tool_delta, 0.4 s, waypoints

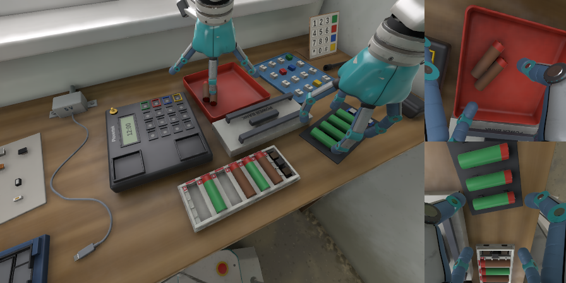R 217 240 217, 1 100 1, -34 1 -94, 91, tips 0 -52 123, 52 0 123, 0 52 123, -51 0 123. L 4 245 367, 0 99 16, 6 -16 99, 70, tips 0 41 123, 93 0 112, 0 -42 123, -92 0 112. Base. Head -7 53. Camera 311, 0 80 60, 100 0 0

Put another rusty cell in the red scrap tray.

R500500500500500500508t500493502i513500499m500507501r487500499 L500500498500500500499i502500498m500500500r496500496 B500500500
